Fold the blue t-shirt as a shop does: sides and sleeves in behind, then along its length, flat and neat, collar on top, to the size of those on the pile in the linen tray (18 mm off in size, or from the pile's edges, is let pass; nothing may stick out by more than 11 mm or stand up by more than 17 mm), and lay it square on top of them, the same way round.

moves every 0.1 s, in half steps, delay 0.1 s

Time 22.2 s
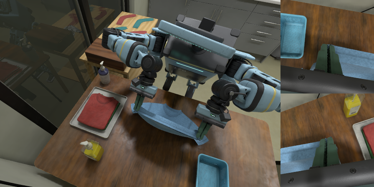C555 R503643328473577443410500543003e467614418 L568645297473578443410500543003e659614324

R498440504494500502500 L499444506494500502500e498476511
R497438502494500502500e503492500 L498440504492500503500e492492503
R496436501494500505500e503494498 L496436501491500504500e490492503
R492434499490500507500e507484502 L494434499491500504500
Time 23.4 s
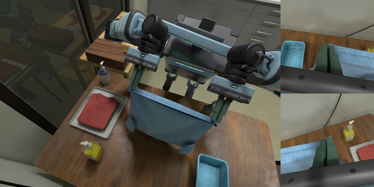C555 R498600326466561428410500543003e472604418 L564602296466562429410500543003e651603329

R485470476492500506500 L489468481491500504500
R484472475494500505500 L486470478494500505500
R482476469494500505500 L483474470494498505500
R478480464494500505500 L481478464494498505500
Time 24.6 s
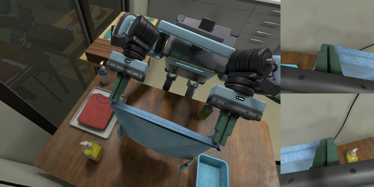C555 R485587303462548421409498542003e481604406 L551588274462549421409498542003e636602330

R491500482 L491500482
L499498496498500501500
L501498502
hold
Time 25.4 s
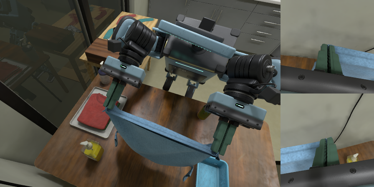C555 R483587298461547421409496542003e484604404 L549588269462547420409497542003e633603330

hold
hold
hold
hold
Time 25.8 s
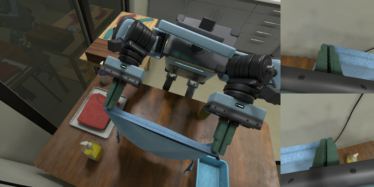C555 R483587298461547421409496542003e484604404 L549588269462547420409497542003e633603330

hold
hold
hold
hold
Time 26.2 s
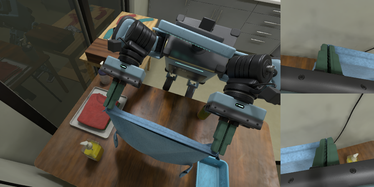C555 R483587298461547421409496542003e484604404 L549588269462547420409497542003e633603330

hold
hold
hold
hold
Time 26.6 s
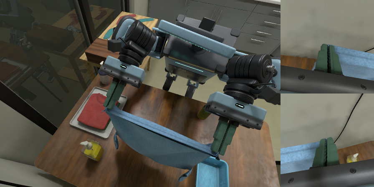C555 R483587298461547421409496542003e484604404 L549588269462547420409497542003e633603330

hold
hold
hold
hold
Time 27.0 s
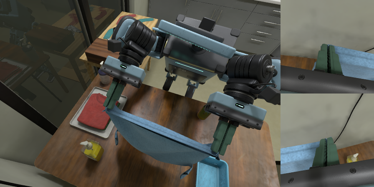C555 R483587298461547421409496542003e484604404 L549588269462547420409497542003e633603330

hold
hold
hold
hold
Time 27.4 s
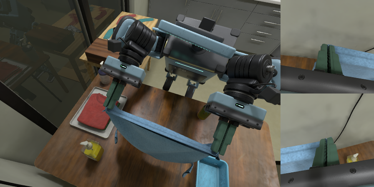C555 R483587298461547421409496542003e484604404 L549588269462547420409497542003e633603330

hold
hold
hold
hold
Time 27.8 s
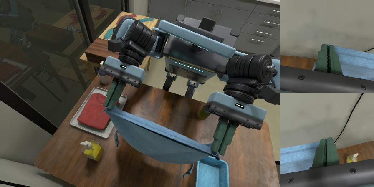C555 R483587298461547421409496542003e484604404 L549588269462547420409497542003e633603330

hold
hold
hold
hold
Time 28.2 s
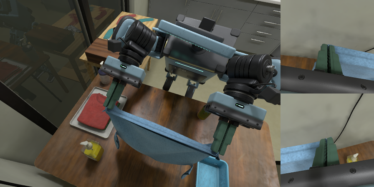C555 R483587298461547421409496542003e484604404 L549588269462547420409497542003e633603330

hold
hold
hold
hold
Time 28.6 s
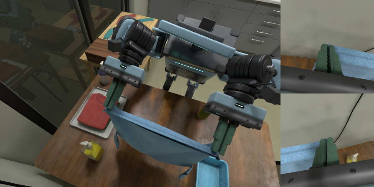C555 R483587298461547421409496542003e484604404 L549588269462547420409497542003e633603330

hold
R496500488499498498500 L496502488500498500500
R491502474497498500500 L493506478497498500500
R487506469 L490508473497498500500
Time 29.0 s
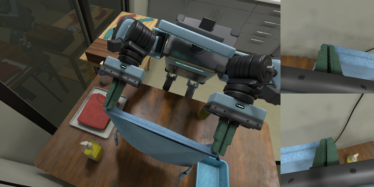C555 R483586298462547420409497542003e484604403 L549588269462547420409497542003e632603331

R487506469498498501500 L490508470497498500500
R490506470496498501500 L491508472496498501500
R490508473496498501500 L492510476496496501500
R491510474496498501500 L493512478496496501500
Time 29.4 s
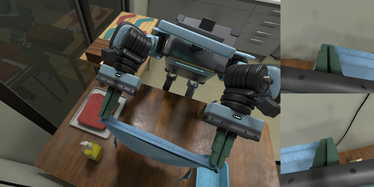C555 R480588291463545419409498541003e487605399 L547590262463545419409498541003e629604330

R492512476496496501500 L495514479496498501500
R492516479497496500500 L495516484496498501500
R494516485496498498500 L497516490496496501500
R497518490496498501500 L499520496497496500500
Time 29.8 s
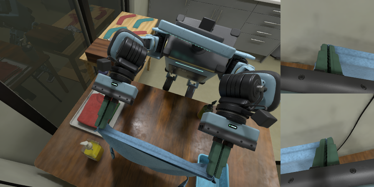C555 R478591285465543417408499538003e488608397 L545593258464542417408499539003e627607330

R499520496496496501500 L501522502499496498500
R501524504 L507526512
R504530512502498499500 L509526523502498499500
R507530520504498499500 L511524524503498498500e522498496
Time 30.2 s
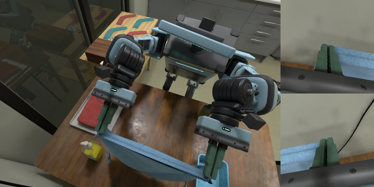C555 R478595284467541415407500537003e484611398 L545598259467541415407500536003e629609328

R509526523 L512522526504498499500
R510520527503498498500 L511516529
R510516530 L513514531503500498500
R511514532504500499500 L511512532503500498500
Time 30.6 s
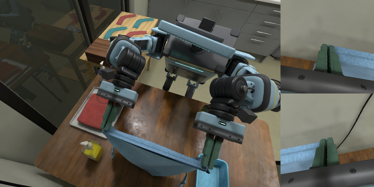C555 R480601289468543415406500535003e479614402 L548603264468543416406500535003e634609327

R512514533504500499500 L511512532504500499500
R512512533504500499500 L513512531504498499500
R511512532503500498500 L511514529503498498500
R511514529503500498500 L510514527503500498500
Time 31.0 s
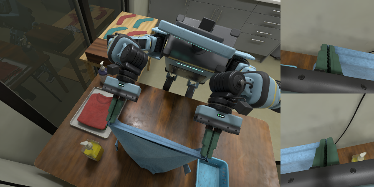C555 R483604296468545417406500535003e474615407 L551605271469545417406500535003e638610326

R509516526506500498500 L511516524506500498500
R509518523506500498500 L510516520
R508518521504500499500 L509518518503500498500
R506518518504500499500 L506518518506500498500
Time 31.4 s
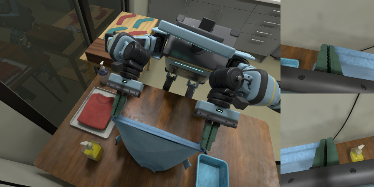C555 R485607302469548418406500535003e471616410 L553609277469548418406500535003e641611325

R507518517504500499500 L505518516e508496501
R506516515503500498500 L506516515503500498500e508496501
R505516514503500498500 L507514512503500498500
R504514512504500499500 L506514511
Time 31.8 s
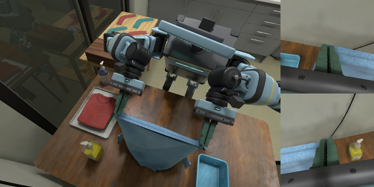C555 R486611306469551420406500535003e469617412 L554613281470551420406500535003e643611325

R504512509 L504514509503500500500
R502508506502500499500 L502508506
L501502502502498499500
hold
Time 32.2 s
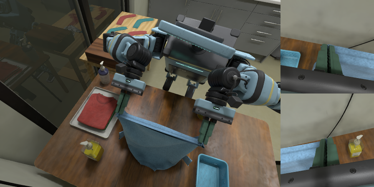C555 R487614308470553421406500535003e468618413 L555615283469553421407500536003e644612324

hold
hold
hold
hold
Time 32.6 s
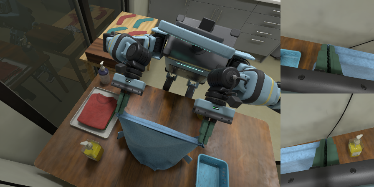C555 R487614308470553421406500535003e468618413 L555615283470553421406500535003e644612324

hold
hold
hold
hold
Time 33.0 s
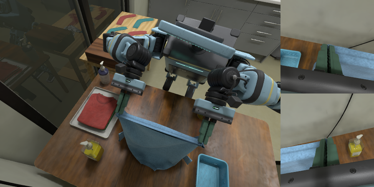C555 R487614308470553421406500535003e468618413 L555615283470553421406500535003e644612324

hold
hold
hold
hold
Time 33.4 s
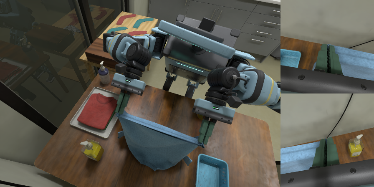C555 R487614308470553421406500535003e468618413 L555615283470553421406500535003e644612324

hold
hold
hold
hold
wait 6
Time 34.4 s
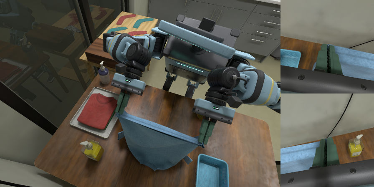C555 R487614308470553421406500535003e468618413 L555615283470553421406500535003e644612324

hold
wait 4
B499500500
B492499500
B478497500
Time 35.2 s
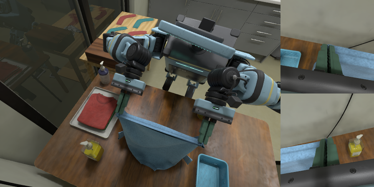C555 R487614308470553421406500535003e468618413 L555615283470553421406500535003e644612325

B462495500
B453494500
B452493499
B458494499
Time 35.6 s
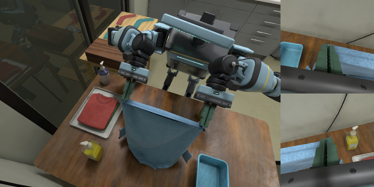C555 R493614325470553421406500535003e473618427 L560615300470553421406500535003e648612338

B473496500
B489499500
hold
hold
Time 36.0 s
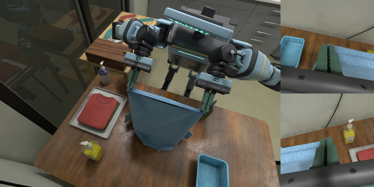C555 R496614336470553421407500536003e477618440 L563615310470553421406500535003e652612351

hold
hold
hold
hold
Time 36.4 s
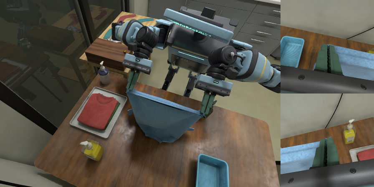C555 R495614334470553421407500536003e476618439 L563615309470553421406500535003e652612350

hold
hold
hold
hold
